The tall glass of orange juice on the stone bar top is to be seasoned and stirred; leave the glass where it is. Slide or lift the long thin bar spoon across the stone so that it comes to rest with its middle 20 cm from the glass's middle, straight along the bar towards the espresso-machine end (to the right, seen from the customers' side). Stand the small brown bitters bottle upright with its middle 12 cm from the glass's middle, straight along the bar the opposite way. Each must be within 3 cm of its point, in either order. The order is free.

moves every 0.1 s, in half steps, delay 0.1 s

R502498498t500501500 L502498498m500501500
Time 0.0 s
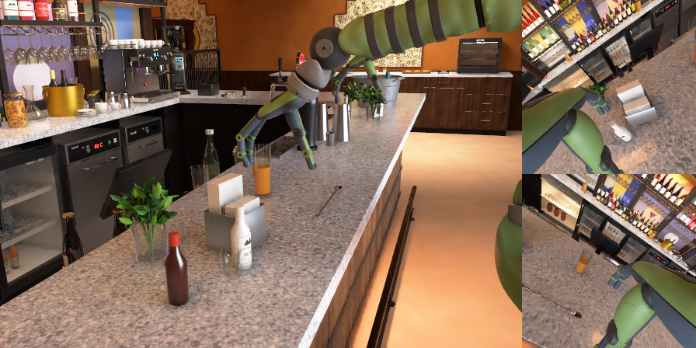C515 R571547630500600500407500536118t515472641i523610644m506610644e691488615 L504562496500600500593500464118t515527641i523390644m506390644e614491449

R499510496t500506502i500494500m500494500 L491502492501500504500t500495502i500506500m500506500
R490526488t500511502i500488500m500488500 L475506479504500511500t500489502i500512500m500512500
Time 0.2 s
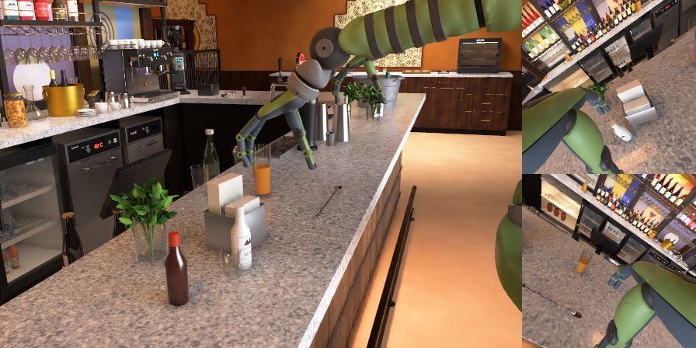C515 R571548630500600500407500536116t515476642i523607644m506607644e691488615 L504562496499600500593501464117t515525642i523393644m506393644e614491449

R480552478t500511504i500488500m500488500 L452514461505500515500t500489502i500512500m500512500
R469574468500500498500t500512501i500488500m500488500 L429520444507500520500t500491503i500512500m500512500
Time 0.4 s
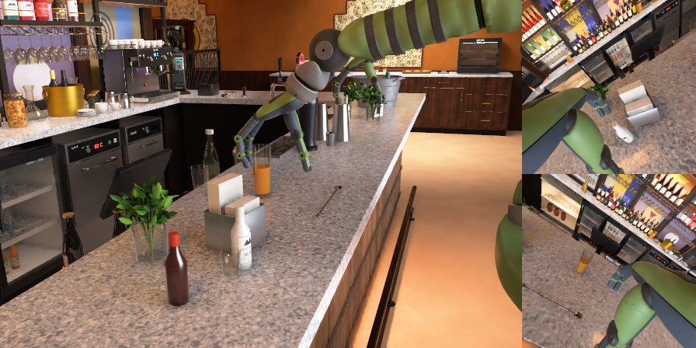C515 R570551629500600500407500536103t515482644i523599644m506600644e689488615 L501563494496600501593504464102t515518643i523401644m506400644e614492448

R463594461t500510500i500488500m500488500 L411526431509500520500t500490500i500512500m500512500
R457606456498500498500t500506498i500488500m500488500 L398530422508500522500i500512500m500512500
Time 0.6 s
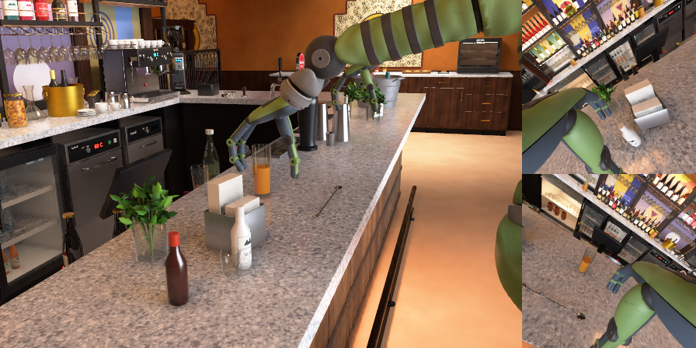C515 R566559626501600500407501536085t515491644i523590644m506591644e685488615 L492566488490599504593511464086t515511645i523410644m506410644e611493448

R454612453t500505499i500488500m500488500 L393530419508500522500i500512500m500512500
R454614453t500506501i500495500m500495500 L391530417508500522500t500495500i500505500m500505500
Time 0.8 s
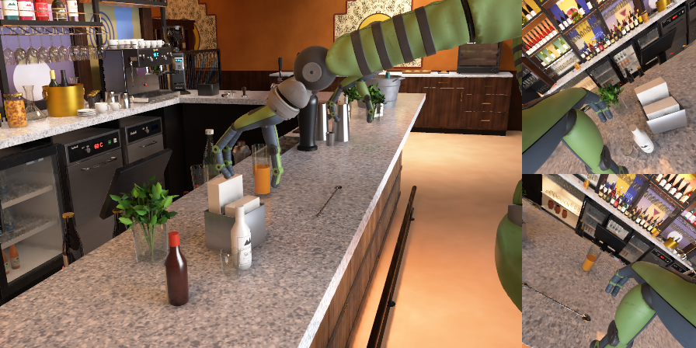C515 R563566623501600500407502536080t515490645i523585644m506585644e680489615 L485568483486599506592515465079t515509646i523415644m506415644e606495446

R454616453i500496500m500495500 L391530417508500522500t500493499i500504500m500504500
R454616453500500500500t500508499i500498500 L393532417508498522500t500491499i500502500m500502500
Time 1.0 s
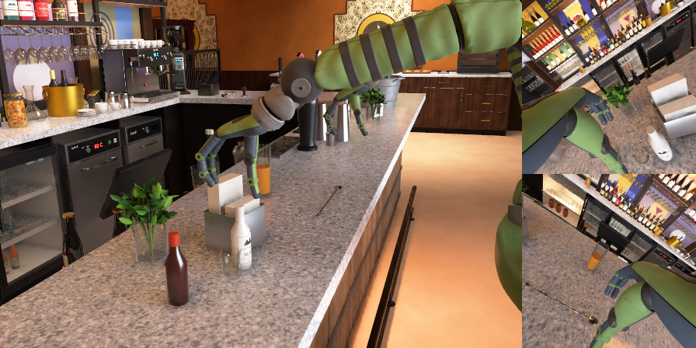C515 R559575619502600499407502536073t515495645i523582644m506583644e674490615 L476570477480598508591521465074t515506645i523418644m506417644e601499444

R454616451t500506500 L400530423508498522500t500493501
R454614453498502498500t500503501i500496500m500498500 L409528430508500522500t500498501i500504500m500503500
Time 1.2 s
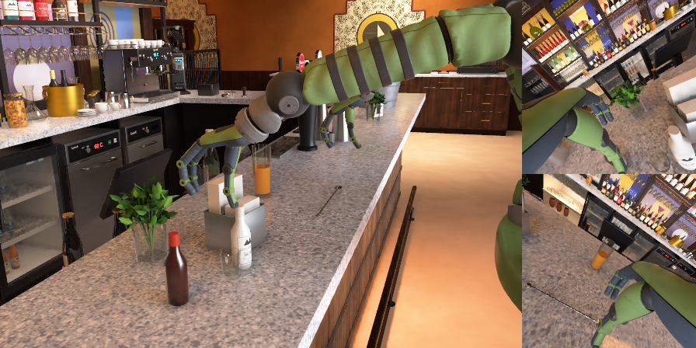C515 R555584616502600499407502536067t515498645i523581644m506581644e667491614 L468573471475596510590527466068t515502645i523419644m506419644e595504441

R457606456t500512503i499491499m500495499 L423522441507500520500t500489503i499509499m500505499
R463596461t500501500i500501500m500501500 L438518450505500515500t500498501i500502500m500501500
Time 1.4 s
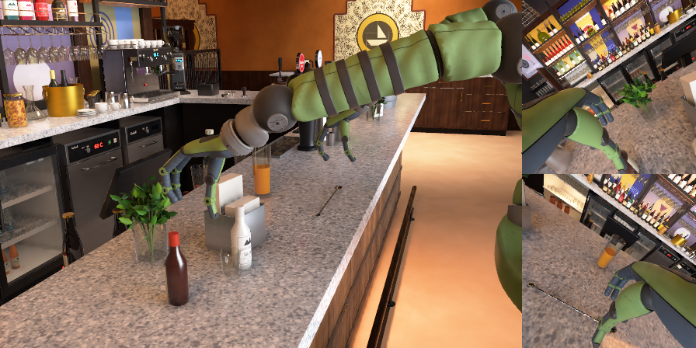C515 R551593612503600499407503536061t515502646i523577644m506579644e659493613 L460575466470595512588532466062t515499646i523423644m506421644e591509437

R469580468500500500500i500503500m500502500 L457510466t500490501i500504499m500502499
R476564475 L477504482t500504498i501494500m500497500
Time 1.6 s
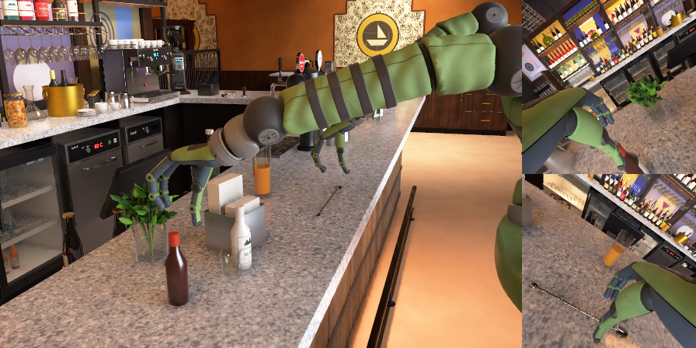C515 R548601609503600499407504536062t515503646i523579644m506580644e653494611 L456576462467593513587536467057t515495647i523424644m506422643e588512434

R485544483
R491524492
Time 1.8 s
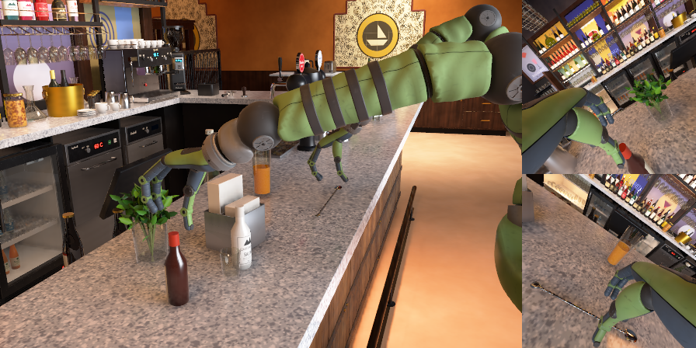C515 R547605607503600499407504536064t515502645i523580644m506581644e649496609 L454577461466593513587536467061t515497645i523421643m506421643e587514434

R499510496
hold
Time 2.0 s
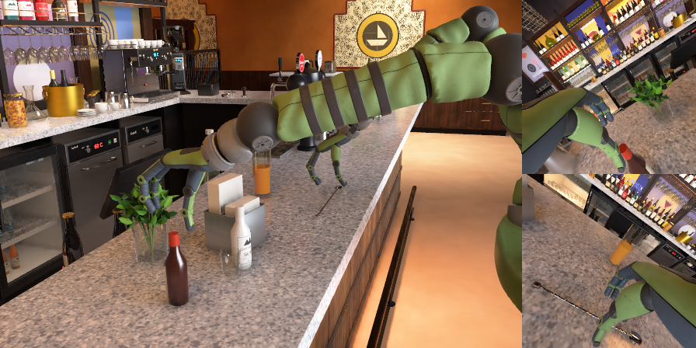C515 R546606606503600499407503536064t515502645i523580644m506581644e648496608 L454577461466593513587536467064t515498645i523420643m506420643e587514434

hold
hold
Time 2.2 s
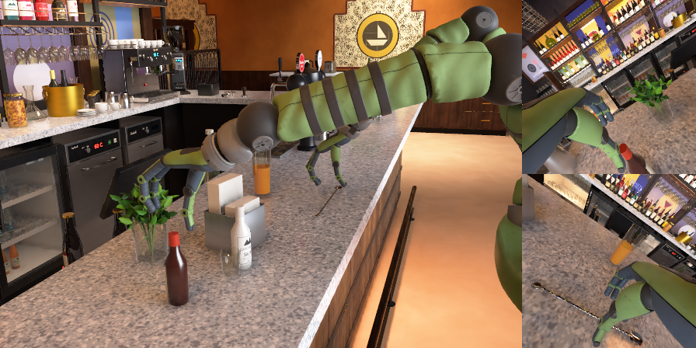C515 R546606606503600499407503536064t515502645i523580644m506581644e648496608 L454577461466593513587536467064t515499645i523420643m506420643e587514434

hold
hold
R504498503 L506496501
R506496503 L506494503
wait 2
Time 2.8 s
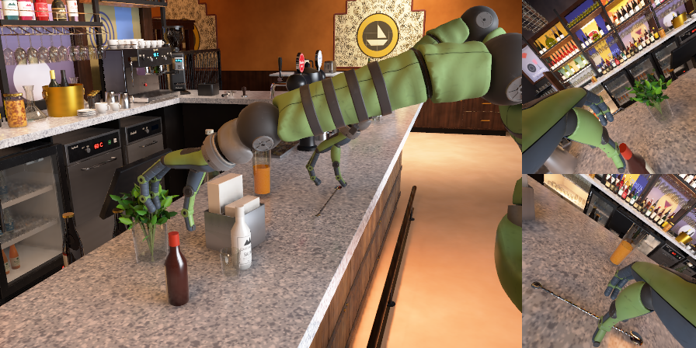C515 R546606606503600499407503536064t515502645i523580644m506581644e648496608 L455576462466593513587536467064t515499645i523420643m506420643e587513434

hold
hold
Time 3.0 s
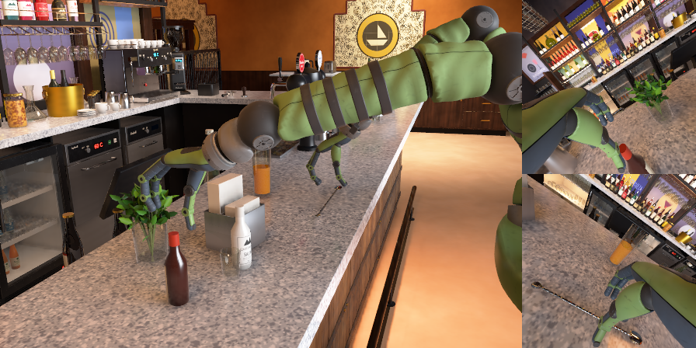C515 R546606607503600499407503536064t515502645i523580644m506581644e648496608 L455576462466593513587536467064t515499645i523420643m506420643e587513434

R502510500t500505501i500495500m500495500 L506510503t500495501i500505501m500504501
R502522500500498500500t500511501i500490500m500489500 L507524505t500489501i500510500m500510500
R502536500t500512501i500488500m500488500 L507542505t500488501i500512500m500512500
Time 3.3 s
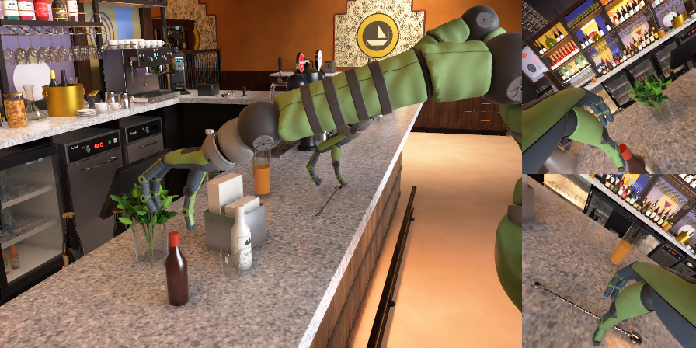C515 R546608607503600499407503536050t515508646i523573644m506573644e648496608 L455578462466593513587536467050t515492646i523427644m506426644e587514434

R502544500t500512501i500488500m500488500 L506550503t500497501i499503500m500501500
R502544500t500512500i500488500m500488500 L506552503t500485502i499510498m500505499
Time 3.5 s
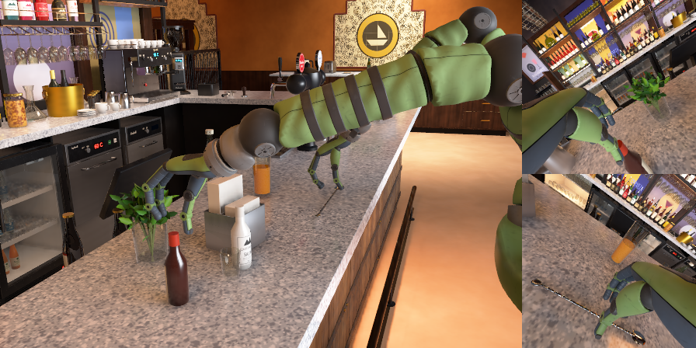C515 R546611606503600499407504536039t515514646i523567644m506568644e646497607 L455582462466593513587536467043t515488646i523430644m506430644e587515433

R502540500500498500500t500509501i500495499m500497499 L506548503t500499500i500501500m501500500
R502532500t499500500i500499500m500499500 L504540501t500486501i499508498m500506499
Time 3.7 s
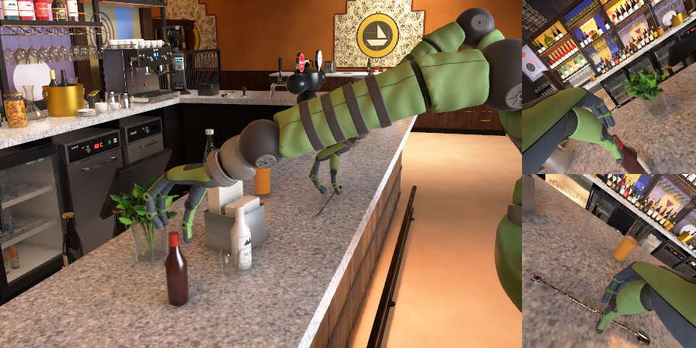C515 R546615606504600499406504535025t515522647i523561643m506563643e644498606 L455587462466593513587536467035t515483647i523434643m506431643e586516432

R502526500t500501500i500499500m500499500 L504530503t500504499i500499501m500501501
Rt500513500i499491498m500494499 Lt500495500i500503500m500502500
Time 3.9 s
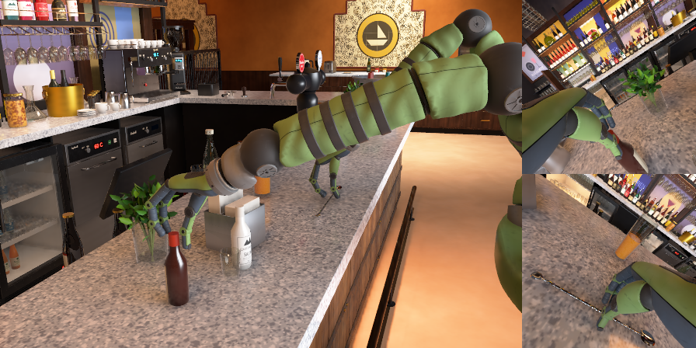C515 R546616606504600499406504535028t515520647i523562644m506563644e642498606 L455589462466593513587536467029t515479648i522436642m506433643e585517431

Rt500501500i500498500m500499500 Lt500507499i501497502
Rt500505500i500497499m500498500
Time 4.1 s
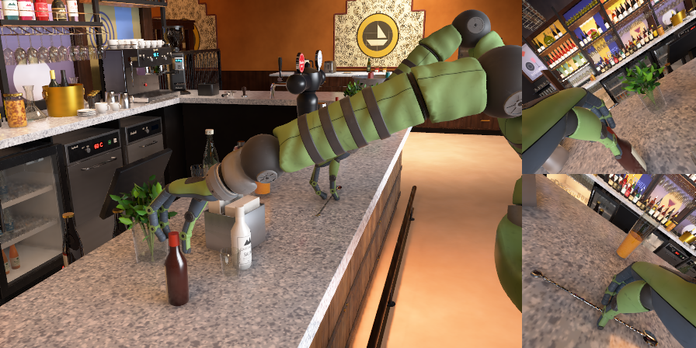C515 R546617606504600499406504535015t515528647i522556642m506559643e642499605 L455590462466593513587536467031t515480647i523435643m506433643e585518430

Rt500494499i501503501m500500501 Li500498500
Rt500496499
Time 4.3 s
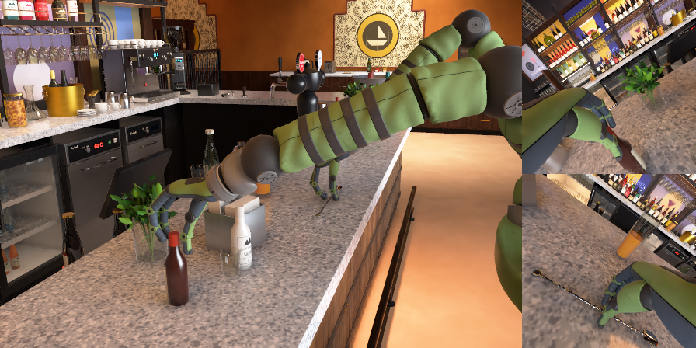C515 R546618606504600499406504535021t515524647i523559643m506559644e642499605 L455590462466593513587536467037t515485647i523434644m506433643e585518430

Rt500495499
Rt500505500i500496501m500495500 Lt500496499i500505500m500504500
Lt500496500i500504501
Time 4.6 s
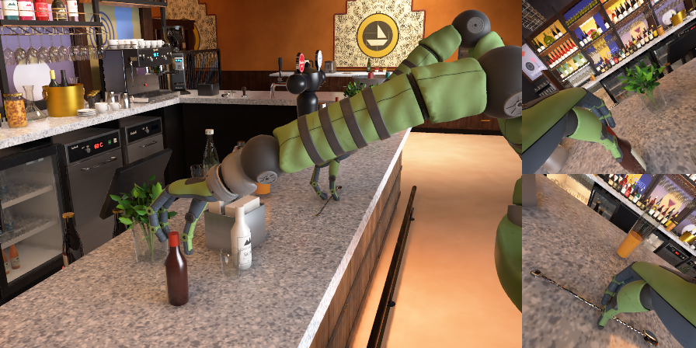C515 R546618606504600499406504535020t515524647i523558644m506559644e642499605 L455590462466593513587536467036t515485647i523434644m506434643e585518430

Ri500495500m500495500 Lt500495500i500504500m500504500
Rt500505500i500494500m500495500 Lt500495500i500505500m500504500
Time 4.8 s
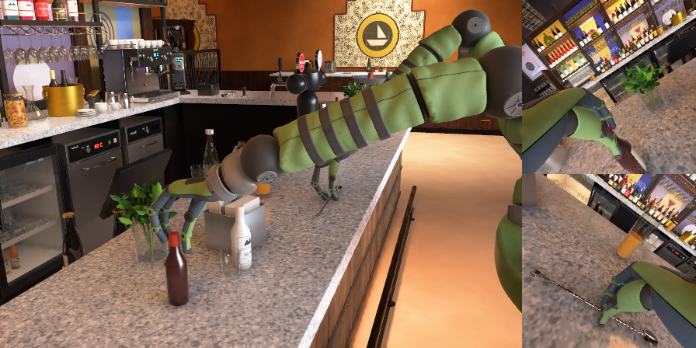C515 R546618606504600499406504535012t515527646i523555644m506555644e642499605 L455590462466593513587536467029t515481647i523438644m506437643e585518430

Ri500494500m500495500 Li500506500m500504501
Rt500504500i500494500m500495500 Lt500495500m500504501
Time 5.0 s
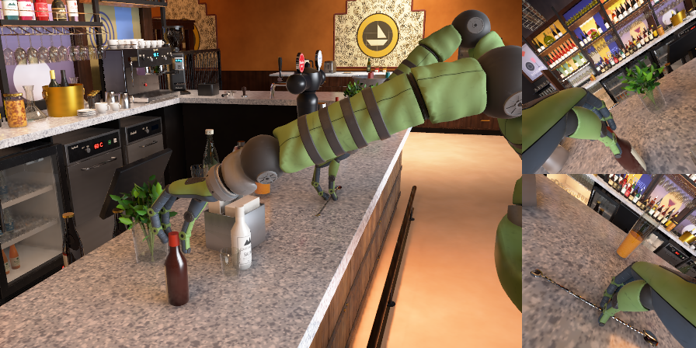C515 R546618606504600499406504535006t515530646i523551644m506551644e642499605 L455590462466593513587536467023t515478647i523441644m506439644e585518430

Rt500504500i500494500m500495500 Lt500495500i500505500m500505500
Rm500495500 Lt499495500i500506500m500501500
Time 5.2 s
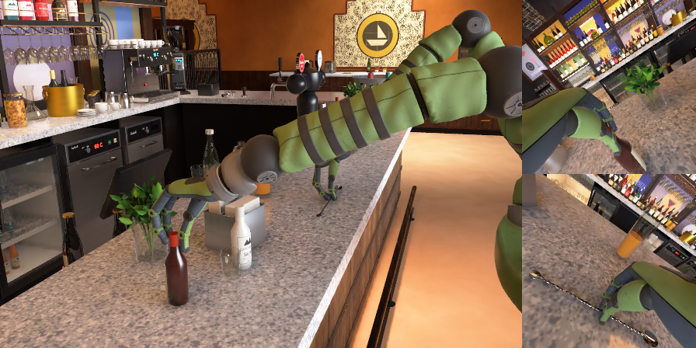C515 R546617606504600499406504535002t515531646i523548644m506549644e642499605 L455590462466593513587536467019t515476647i523443644m506441644e585518430

Rt500503499 Lt500497500i500503499m500502499
Rt500503500i499497498m500499499 Lt500490500i499506497m500505498
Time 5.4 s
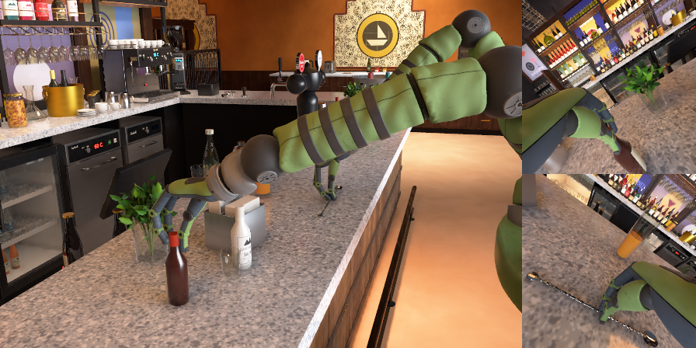C515 R546617606504600499406504535000t515532646i524546645m506546644e642499605 L455590462466593513587536467017t515475647i523446645m506441644e585518430

Rt500505500i499496498 Lt501483500i498508496m499507497
Rt500507500i499495498m500498499 Lt501487500i498506497m500506497
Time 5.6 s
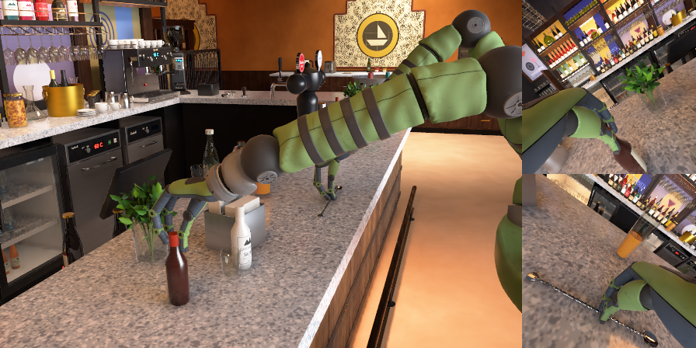C515 R546617606504600499406504535000t515532646i523545644m506546643e642499605 L455590462466593513587536467014t515473647i523447643m506441644e585518430

L502492500t501487499i499507497m500508497
L502482500
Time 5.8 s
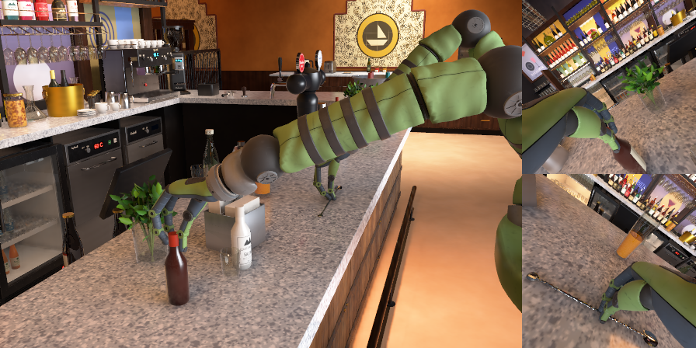C515 R546617606504600499406504535000t515533646i523544644m506546644e642499605 L455590462466593513587536467013t515472647i523448643m506441644e585518430

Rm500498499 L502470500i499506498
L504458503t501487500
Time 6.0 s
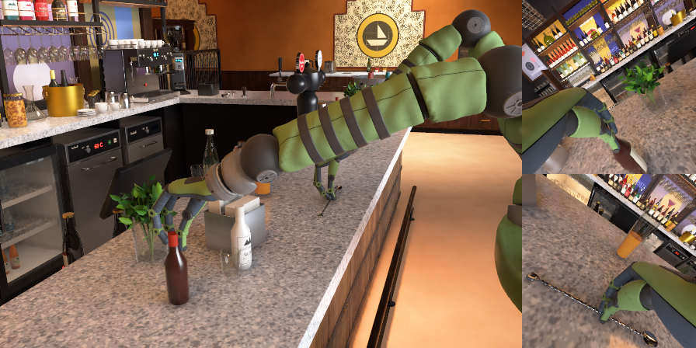C515 R546617606504600499406504535000t514533646i523544644m506546644e642499605 L455589462466593513587536467012t515472646i523448643m506441644e585517431

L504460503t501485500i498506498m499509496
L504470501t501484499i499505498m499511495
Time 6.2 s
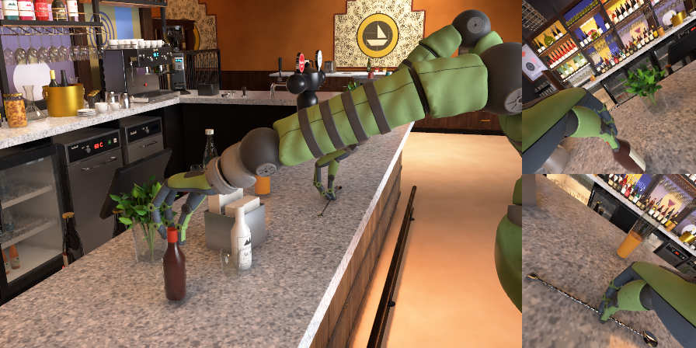C515 R546617606503600499406504535000t514533646i523544644m506546644e642499605 L455585462466593513587536467008t516469647i522452642m506441645e586516432

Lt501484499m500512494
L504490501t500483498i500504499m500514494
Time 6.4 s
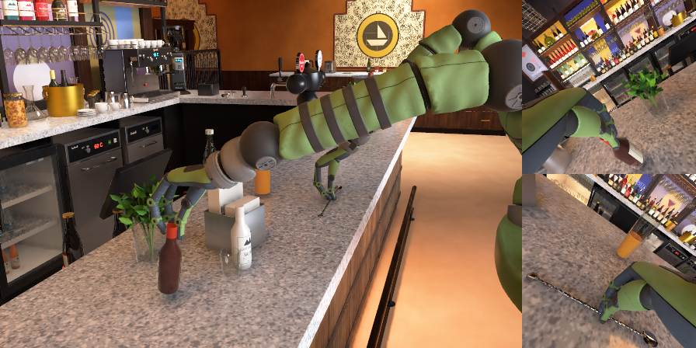C515 R546617606503600499406504535000t514533646i523544644m506546644e642499605 L455584462466593513587536467001t516465647i522453641m506445643e586515432

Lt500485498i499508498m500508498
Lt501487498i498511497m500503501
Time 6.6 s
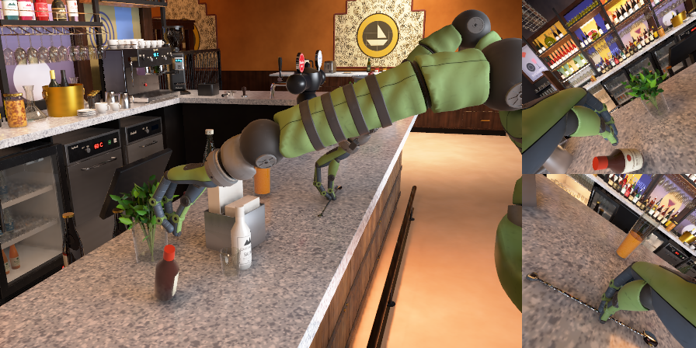C515 R546617606503600499406504535000t514533646i523544644m506546644e642499605 L455584462466593513587536467000t515461646i523452642m506452640e586515432

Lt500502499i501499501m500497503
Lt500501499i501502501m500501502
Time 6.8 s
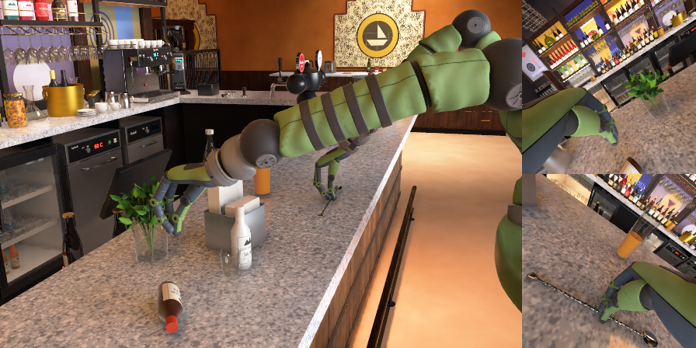C515 R546617606503600499406504535000t514533646i523544644m506546644e642499605 L455584462466593513587536467000t515463646i523452643m506451642e586515432

Li501503501m500502502
R501502504 Lt500506501i500497501m500498501
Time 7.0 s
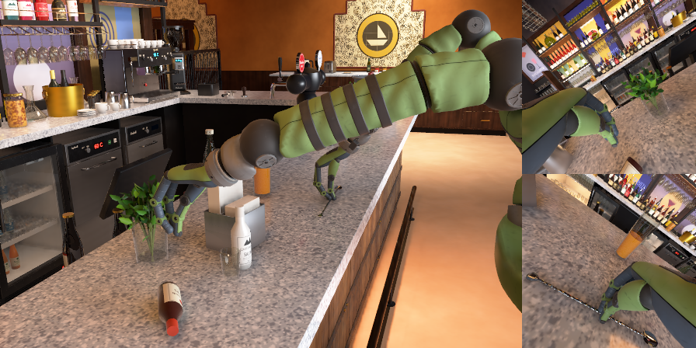C515 R546617606503600499406504535000t514533646i523544644m506546644e642499605 L455584462466593513587536467000t515464645i524453644m506453644e586515432

R496502524t502506499i499497499 Lt500511501i501491500m500491500
R487502548 Lt500516501i500485500m500485500
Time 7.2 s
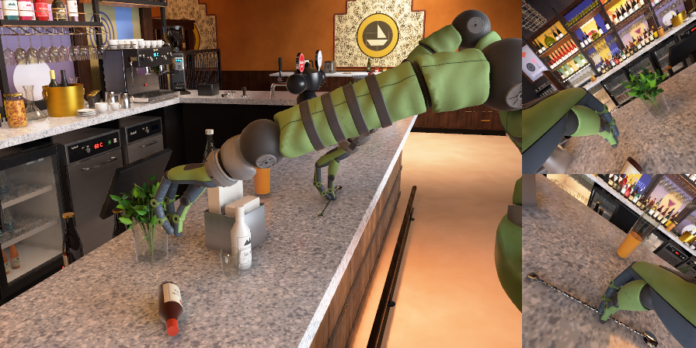C515 R546617607504600499406504535000t515532646i523544644m506545643e642499606 L455584462466593513587536467009t515471646i524447644m506447643e586515432

R475502583 Lt500518500i500483500m500483500
R464502605 L502498502t500519499i499482499m500482500
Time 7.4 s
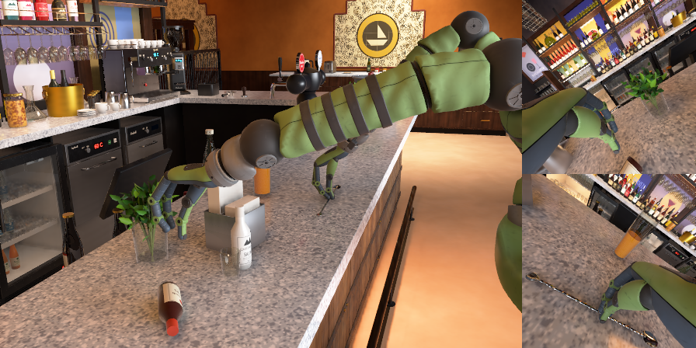C515 R543617613504600499406504535000t515533646i523544644m506545643e641500609 L455584462466593513587536467031t515482647i524436644m506436644e586515432

R459502623 Lt500519499i499482500m500482500
R457502632 Lt500519498i500482500m500482500
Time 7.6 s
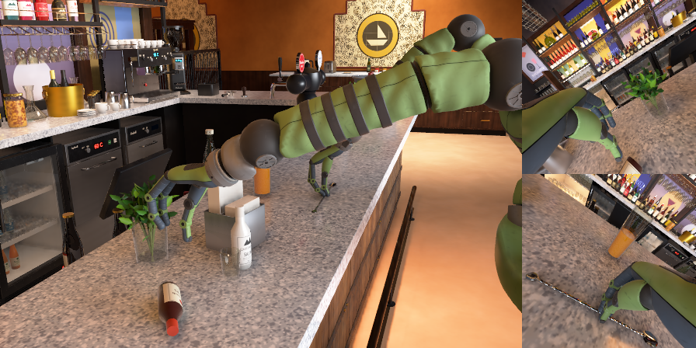C515 R540617623504600499406504535000t515533646i523544644m506545643e640503614 L455584462466593513587536467055t515493646i523424644m506424644e586515432

R455502636 Lt500518497i500482500m500483500
R455502636 Lt500513497m500488500
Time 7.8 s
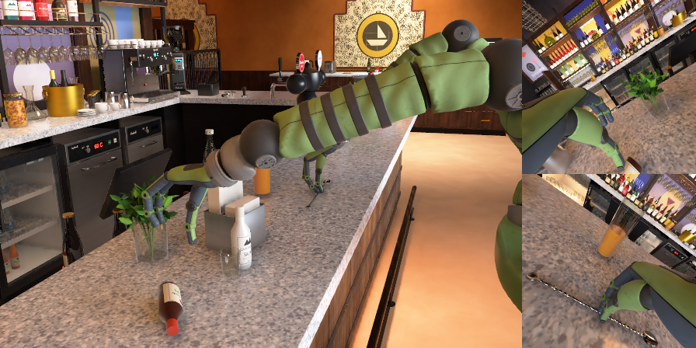C515 R537617630504600499406504535000t515533646i523544644m506545643e639507621 L455584462466593513587536467072t515502645i523416644m506416644e586515432

R455500636
R455502636
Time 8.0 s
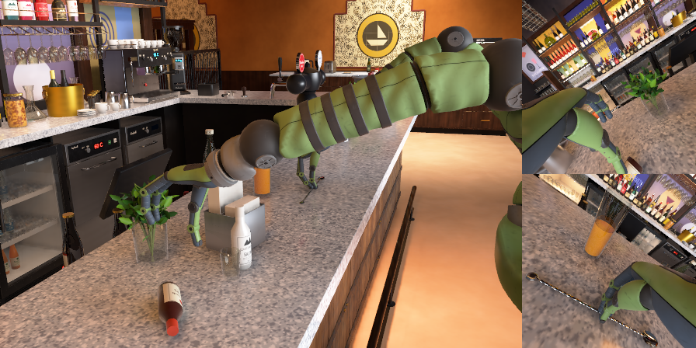C515 R532617643504600499406504535000t515533646i523544644m506546643e638511627 L455584462466593513587536467084t515508643i523410644m506409644e586515432

R453502636
R449502631
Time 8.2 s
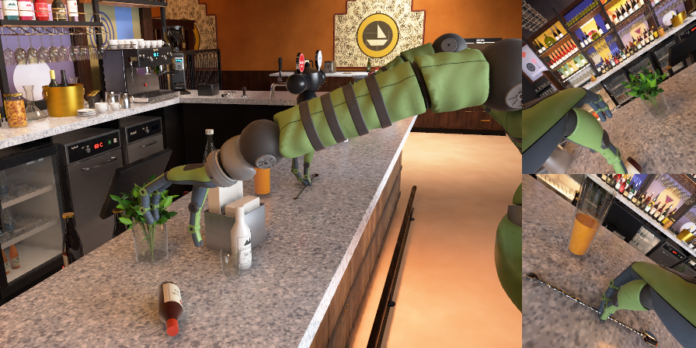C515 R529617650504600499406504535000t515533646i523544644m506546643e636517633 L455584462466593513587536467085t515509643i523409644m506409644e586515432

R447502622
R443502610 L504498501
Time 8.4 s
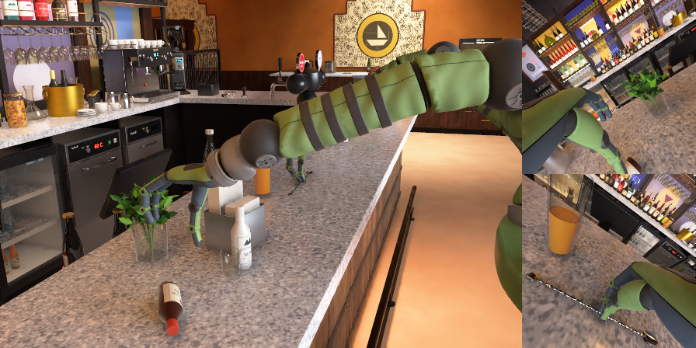C515 R524617662504600499406504535000t515533646i523544644m506546643e634523638 L455584462466593513587536467085t515509643i523409644m506409644e586515432

R443502589
R444502571
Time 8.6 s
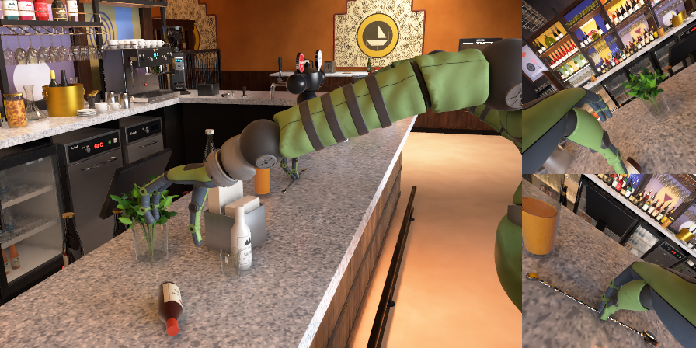C515 R520617668504600499406504535000t515533646i523544644m506546643e631530641 L455584462466593513587536467085t515509643i523409644m506409644e586515432

R451502548
R460502531
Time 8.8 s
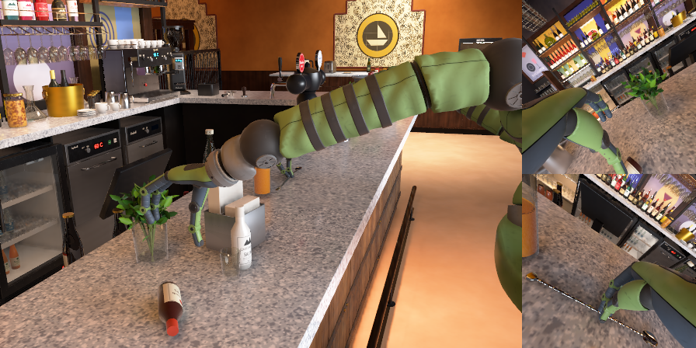C515 R515617673504600499406504535000t515533646i523544644m506546643e628535643 L455584462466593513587536467085t515509643i523409644m506409644e586515432

R474502518
hold
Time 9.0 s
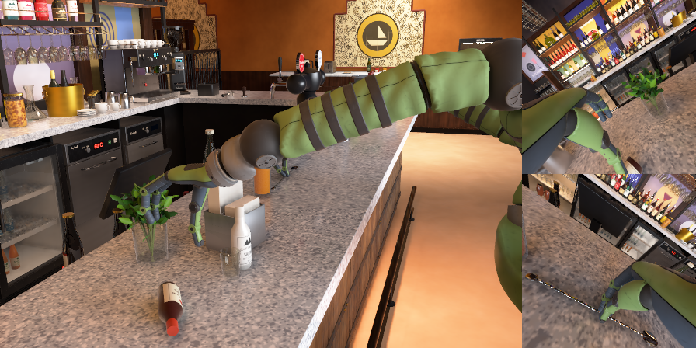C515 R513617674504600499406504535000t515533646i523544644m506546643e626539643 L455584462466593513587536467085t515509643i523409644m506409644e586515432

hold
hold
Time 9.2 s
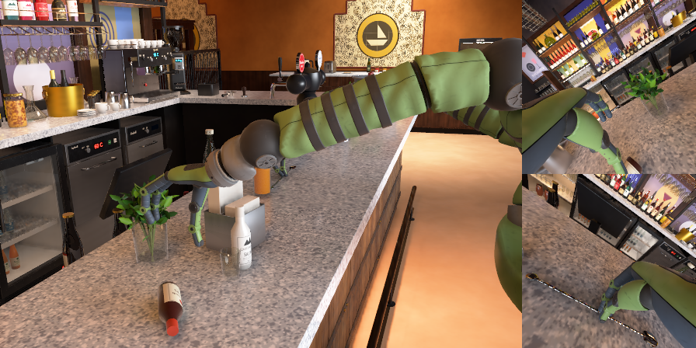C515 R513617674504600499406504535000t515533646i523544644m506545643e625539642 L455584462466593513587536467085t515509643i523409644m506409644e586515432

hold
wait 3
L502498500
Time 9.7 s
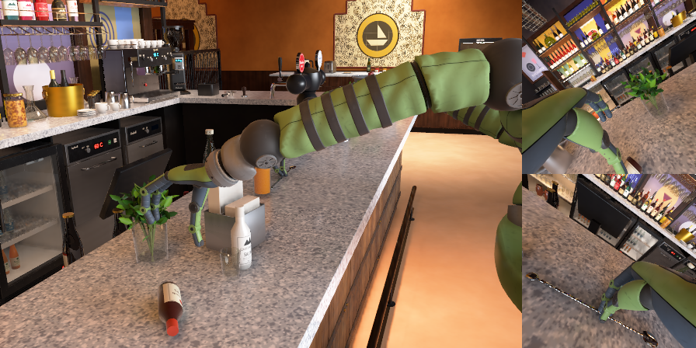C515 R513617674504600499406504535000t515533646i523544644m506545643e625539642 L455584462466593513587536467085t515509643i523409644m506409644e586515432

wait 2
R502498500t500503500i500499500m500499500 L500506490509490494500t500495501i500505500m500505500
R502494500t500501500i500499500m500499500 L497514481517480485500
R502484500t500499500i500501500m500501500 L496526469524470478500t500499500i500501500m500501500
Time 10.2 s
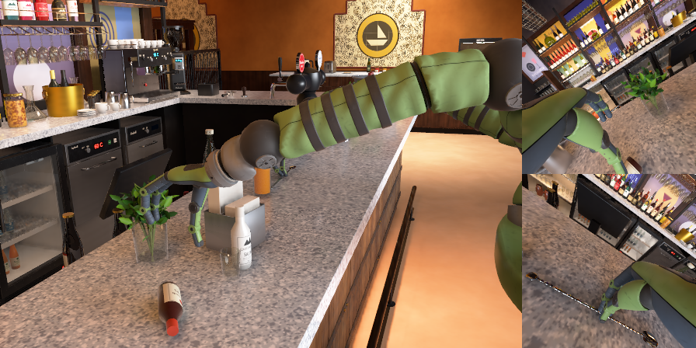C515 R513617674504600499406504535000t515533646i524544644m506545644e625539642 L455584462467593514588536469080t515506644i523412644m506412644e586516433

R502472500t500498500i500502500m500502500 L495534462527466474500t500495502i500504500m500502500
R502450498t500497501i500503500m500503500 L496544455529466473500t500499500i500501500
